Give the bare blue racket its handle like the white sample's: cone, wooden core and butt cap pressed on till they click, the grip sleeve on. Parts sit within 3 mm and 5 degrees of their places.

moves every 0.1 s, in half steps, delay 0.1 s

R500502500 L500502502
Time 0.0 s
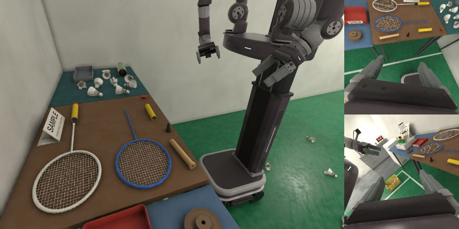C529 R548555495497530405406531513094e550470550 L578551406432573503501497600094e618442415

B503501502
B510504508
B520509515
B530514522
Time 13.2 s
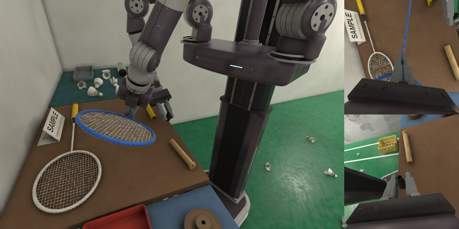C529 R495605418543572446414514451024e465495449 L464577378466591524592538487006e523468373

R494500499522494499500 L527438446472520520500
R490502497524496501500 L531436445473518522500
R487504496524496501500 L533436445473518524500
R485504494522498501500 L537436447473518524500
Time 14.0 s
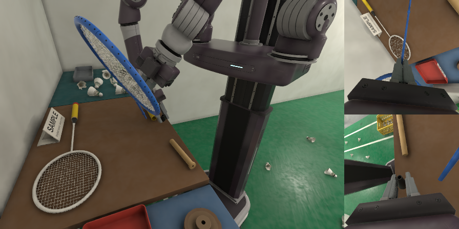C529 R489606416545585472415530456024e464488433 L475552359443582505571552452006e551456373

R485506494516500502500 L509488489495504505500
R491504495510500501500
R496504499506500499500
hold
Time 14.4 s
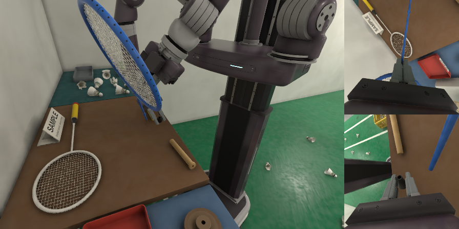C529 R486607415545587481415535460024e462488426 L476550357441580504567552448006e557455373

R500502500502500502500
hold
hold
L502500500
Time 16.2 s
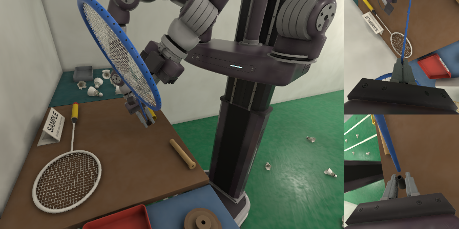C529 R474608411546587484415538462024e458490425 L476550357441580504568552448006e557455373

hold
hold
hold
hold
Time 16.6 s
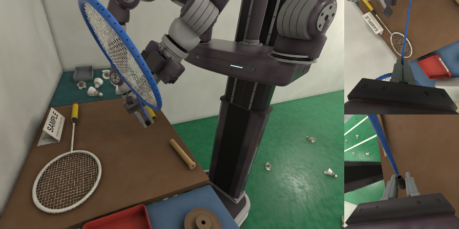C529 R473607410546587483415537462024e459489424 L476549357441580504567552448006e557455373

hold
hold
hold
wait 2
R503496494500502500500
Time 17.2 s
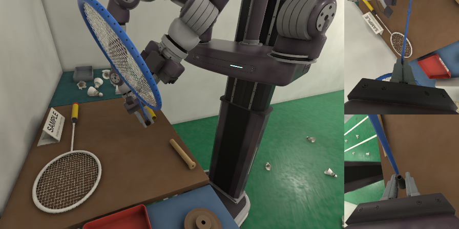C529 R473607410546587483415537462024e459489424 L476550357441580504567552448006e557455373

R505488489502502498500
R504486487
R504488487
R503490490
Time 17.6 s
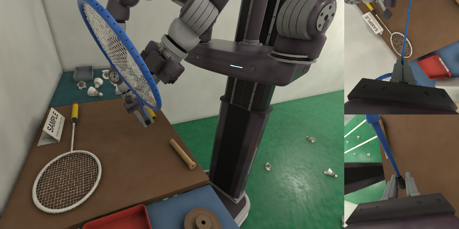C529 R474604407547587484415539464024e459487423 L476550357441580504567552448006e557455373

R501492492
R501496494
hold
hold
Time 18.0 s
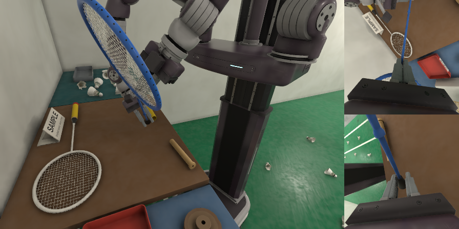C529 R474603406547587484415539463024e460486422 L476550357441580504567552448006e557455373

hold
hold
hold
L504502501
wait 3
R501492494
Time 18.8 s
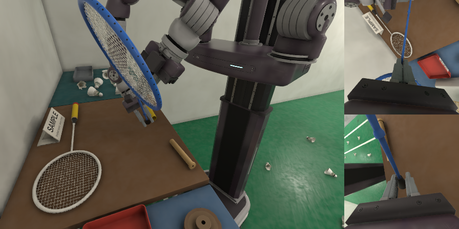C529 R474603406547587484415539463024e460486422 L476550357440580504567552448006e557455373

R502482484
R504470469
R505462459
R504456455
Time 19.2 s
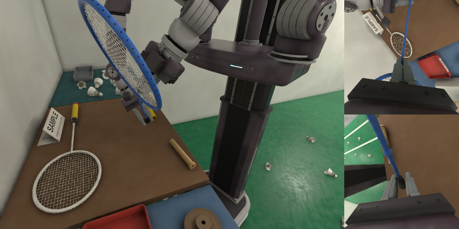C529 R474598401546587484415538464024e462483420 L476550357441580504568552448006e557455373

R504456455
R505462463
R502472473
R502484484
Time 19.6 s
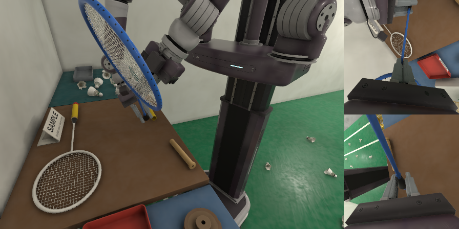C529 R474589392546587484415539464024e467474415 L476550357441580504567552448006e557455373

R501490490
R501494494
hold
R502498498498502500500
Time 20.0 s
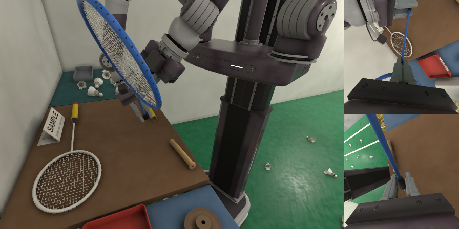C529 R474587391547587484415539463024e468473414 L476549356440580503567552448006e557455373

hold
R500498498
R500500498
R500502502
R499506506
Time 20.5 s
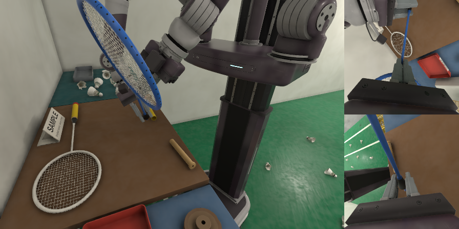C529 R474587391547587483415539464023e468473414 L476549356440580503567552448006e557455373

hold
hold
hold
R502502502500500500521
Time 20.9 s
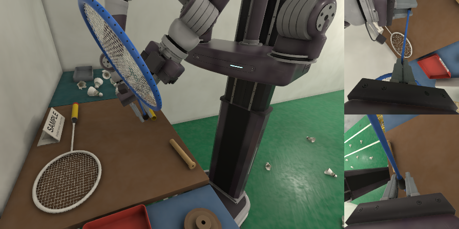C529 R474588391547587483415538464023e467474415 L476550357440580504567552448006e557456373

hold
hold
hold
R502500500
R496490503
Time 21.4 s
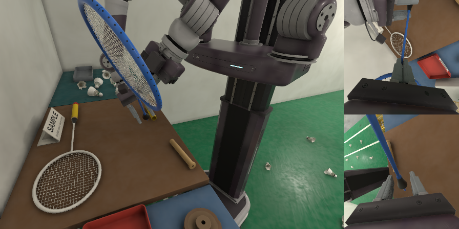C529 R474588391547587483415539464044e467474415 L476550357441580504567552448006e557455373

R491476505 L502504500
R485454508496500503500 L496514497504498499500
R491446509493498505505 L489528491512494498500
R526476501483498510500 L478548485520490495500
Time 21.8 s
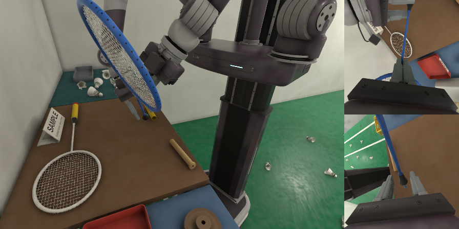C529 R472583392546587482415537463044e468469417 L476551356441581504568553449006e556456373

R567516489476498513500 L471564480527486494500
R586540482474496516500 L473572481534484495500
R588548482474496516500 L483570490536482495500
R586554482474498514500 L497564504536484495500
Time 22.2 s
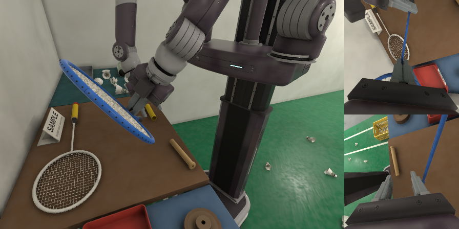C529 R484584390537587468413521456049e477468418 L470565353444581517575559469006e543468363

R582560481473500512503 L506560517536484497500
R576566480473500508500 L514558526536486497500
R568568477474500505496 L518556532536486497500
R554560479480502505500 L520550530532488496500
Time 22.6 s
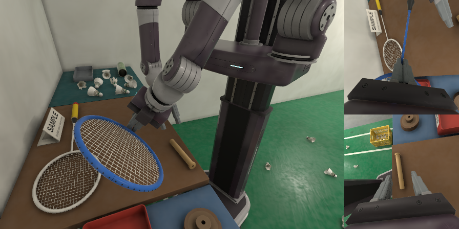C529 R499595385532583454412508453052e485479416 L470576356444577530579561491006e539477359

R540548484484502504500 L518542526528488496500
R527532490490500503500 L513530518520492497500
R516518496494500503500 L510518513510496501500
R508510499 L505508507504498501500
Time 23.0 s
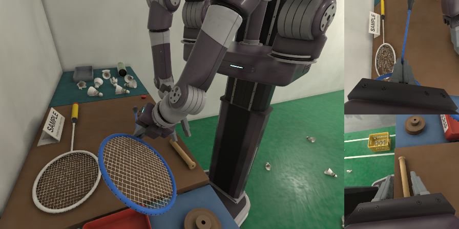C529 R508605381530578445412501453048e491491414 L473584361443571541580559510006e538485356

R506506501
L502502502
hold
hold
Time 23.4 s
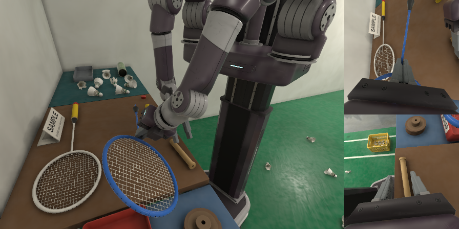C529 R509606381529577444412499453048e492493414 L474585362442570542580559512006e538486356

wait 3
R500504502 L500500502
hold
R500502502
hold
hold
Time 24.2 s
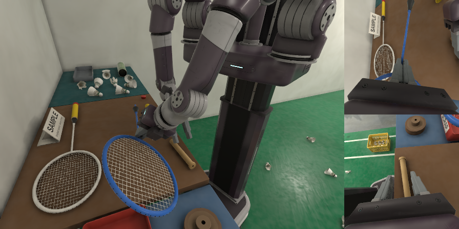C529 R508606381529577444412499453048e492493414 L474585362442570542580559512006e538486356

R505510493
R508522483
R510538470500502498500
R513548462 L500502500
R513546464
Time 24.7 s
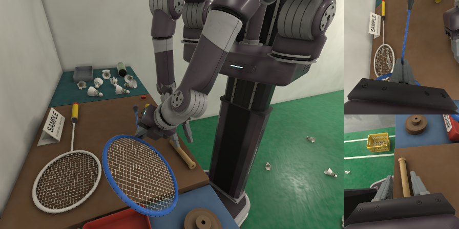C529 R510610378530577444412500453048e494497411 L474585362442570541580559512006e538486356

R510536470498502500500
R506524481
R505514489
R503508496
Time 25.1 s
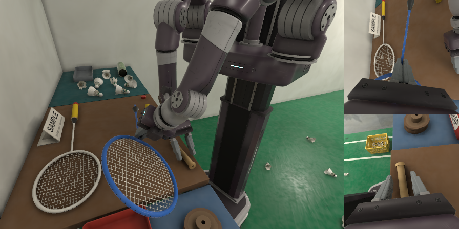C529 R512618371530577443411500454048e497506407 L474585362442570542580559512006e538486356

R502506498
hold
hold
hold
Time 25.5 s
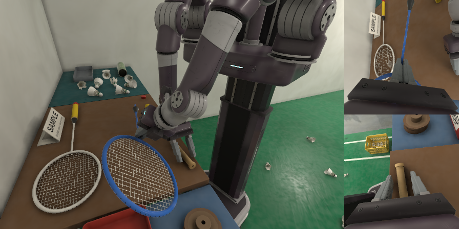C529 R512619370530577443411500454048e497506407 L474585362442570542580559512006e538486356

R502504502500500500491
R502508500500500500483
R502510498
R502510500
hold
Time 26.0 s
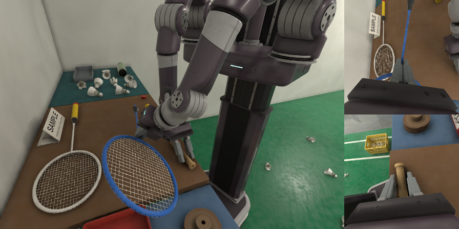C529 R512620370530577443411500454031e497508407 L474585362442570542580559512006e538486356

hold
hold
R500504500502500500469
hold
hold
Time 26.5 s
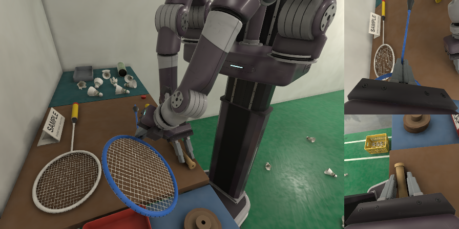C529 R512620370529577443411500454020e497507406 L474585362442570542580559512006e538486356

R502504502500500500500
R504496501
R504480501
R496458513500502500500
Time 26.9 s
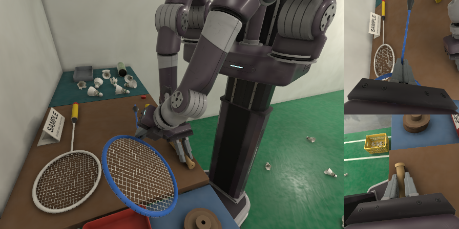C529 R512619370529577443411500454020e498505407 L474585362442570542580559512006e538486356

R484438532498502500500
R469440557498504500500
R456462579496506499500
R448480592496508499500e425480573
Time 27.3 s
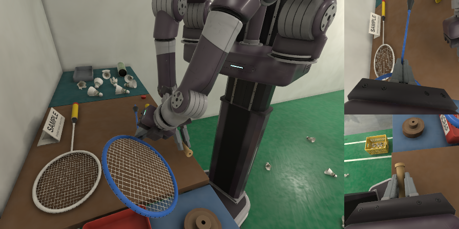C529 R507607378527577442410499457020e491494415 L474585362442570542580559512006e538486356

R444486596496508499500e418484580 Le500494500
R444486596498508500500
R447488598498508500500
R447486598498510500500
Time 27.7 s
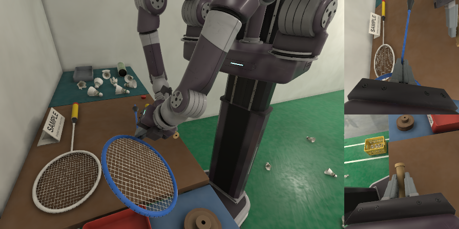C529 R495603398524574438407498462020e475492435 L473585362442570542580559512006e538486356

R447486598498510500500 L504500501
R444486596496508501500
R444486594498506498500
R444486594498508498500
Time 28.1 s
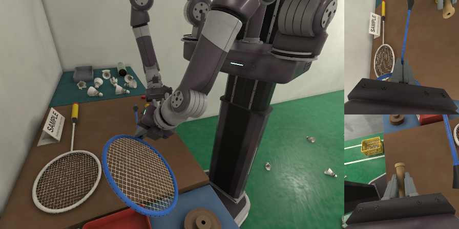C529 R485600416520573434405497468020e468490454 L474585362442570542580559512006e538486356

R444486596498508500500
R449486590498506500500
R460488576498506500500
R471494554
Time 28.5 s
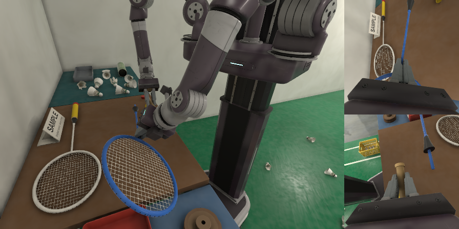C529 R473597436516571432404497473020e466487475 L474585362442570542580559512006e538486356

R484498530500502500500
R493500511
hold
hold
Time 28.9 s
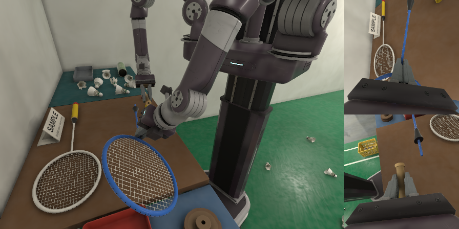C529 R469596444515571431403497475020e466487481 L474585362442570542580559512006e538486356

hold
hold
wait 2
R504500499 L504502497
hold
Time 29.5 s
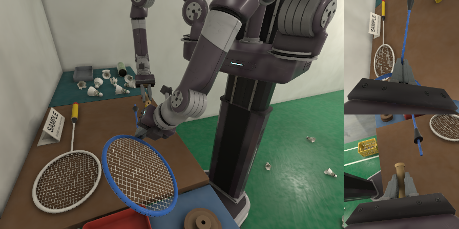C529 R469596444515571431403497475020e466487481 L474585362442570542580559512006e538486356

hold
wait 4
R492502499
R477502497
R457500494
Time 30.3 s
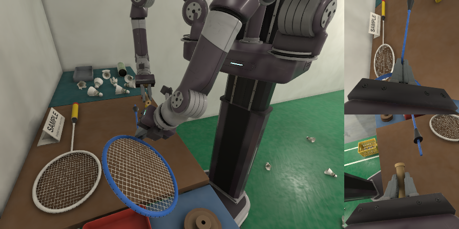C529 R468596444515571431403497475020e466487481 L474585362442570542580559512006e538486356

R443500494498502500500
R442500490
R450500489
R472500488
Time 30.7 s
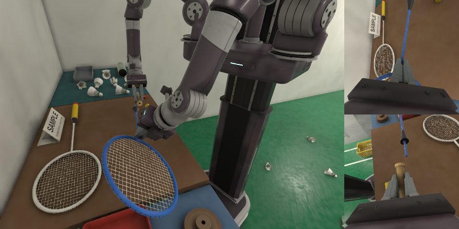C529 R457595442515570430403497476020e462488478 L474585362442570541580559512006e538486356

R492500489
R503500494
hold
hold
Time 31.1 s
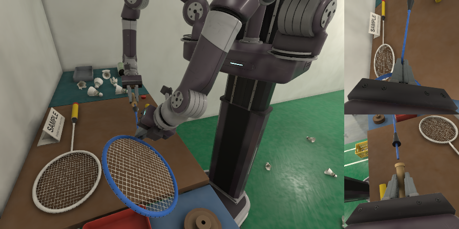C529 R453595440515570430403497476020e460488475 L474585362442570542580559512006e538486356

hold
hold
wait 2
R507496491502502500500
R510494485502504500500
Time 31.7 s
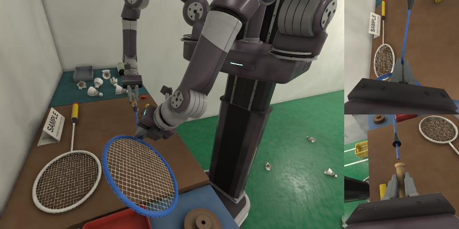C529 R453595440515570430403497476020e460488476 L474585362442570542580559512006e538486356

R510494483
R508498485
R506500485502500500500
R504500487
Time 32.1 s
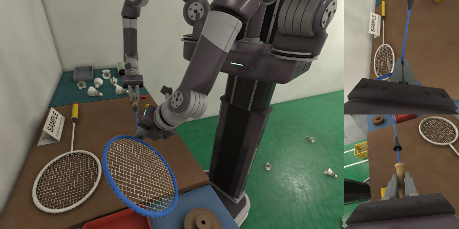C529 R455594437514571431403497478020e461486473 L474585362442570542580559512006e538486356

hold
R504500497
hold
hold
R504500487
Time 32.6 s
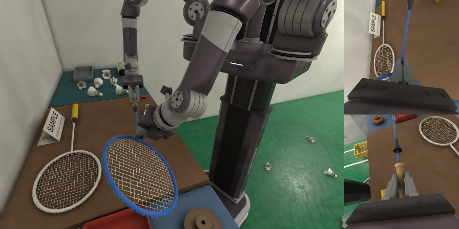C529 R455594435514571431403498478020e461486471 L474585362442570542580559512006e538486356

R509498475
R513496460
R514496452
R511496458
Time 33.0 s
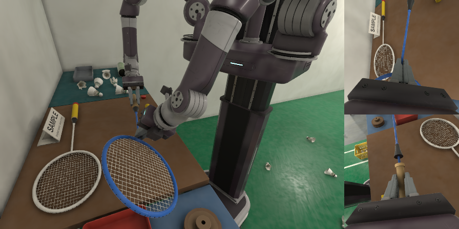C529 R457593428514572432403498478020e461484465 L474585362442570541580559512006e538486356

R510498472
R508498483
R506500485
hold
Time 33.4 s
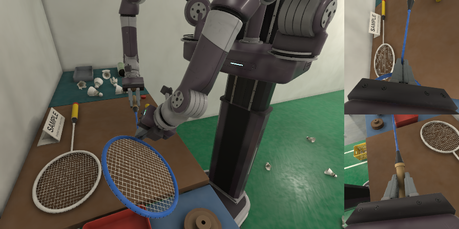C529 R457593424513572432402497478020e461484462 L474585361442570541580559512006e538486356

L501502508502502500500
L501504508
hold
hold
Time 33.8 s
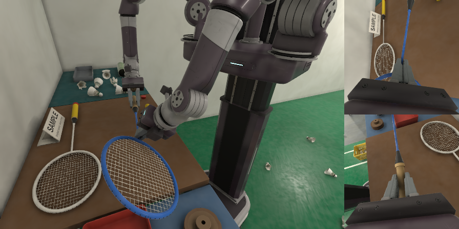C529 R457593423513572432402497478020e461484462 L474585361442571541580559512006e538486356

R506502497
R504502503
R503502508
R501502508
hold
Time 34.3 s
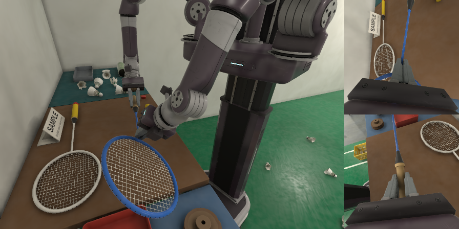C529 R457593425513572432402498478020e461484463 L474585362442570541580559512006e538486356

hold
R502500502
hold
R502500502498500502528
hold
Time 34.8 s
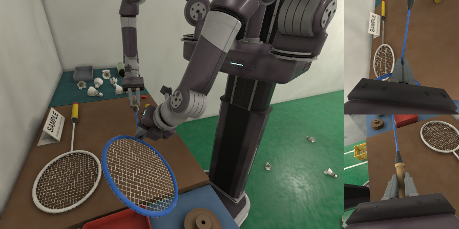C529 R457593425513572431402497478021e461484463 L474585362442570542580559512006e538486356

L504500499
hold
R502500502
R502490512
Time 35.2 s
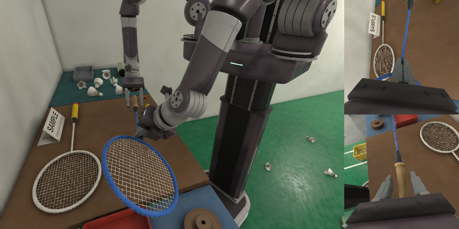C529 R457593425513571431402497478048e461484463 L474585362442570542580559512006e538486356

R499478526 L502500498
R499468551502496502504 L501494492496500501500
R504468572503492506500 L500488482494500499500
R519506582505486509500 L493476463488500498500
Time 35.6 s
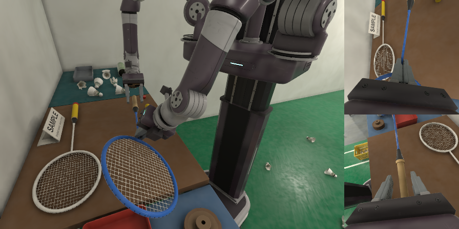C529 R457588433513572432403496477052e463478471 L474584361443571541580559511006e538485356

R533550580508482513500 L485470452486502498500
R543572579509484509500 L478488469500504500500
R543572579510488501500 L475510493515504504500
R538562572511494492505 L481516507519502506500
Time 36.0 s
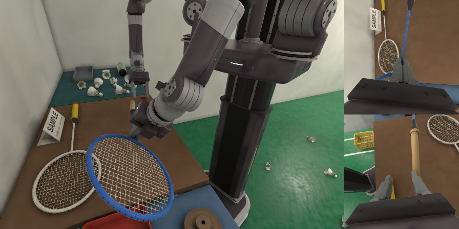C529 R462595448514575436406490468052e465484480 L471580354444574538581558506006e537483353

R535550562511498488500 L491512509513500504500
R526534543509500491500 L497508506506500503500
R517522524505500495497 L501504504504502501500
R508512511504500497500 L500502502
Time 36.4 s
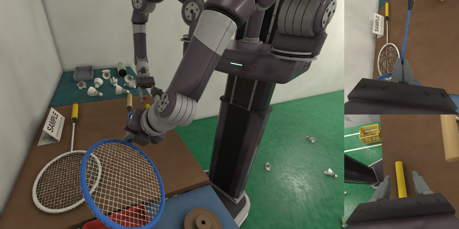C529 R469605461520578440406498465057e466493490 L467583355443568546580559512006e535489351

R505506505502500498507 L500504500
hold
hold
hold
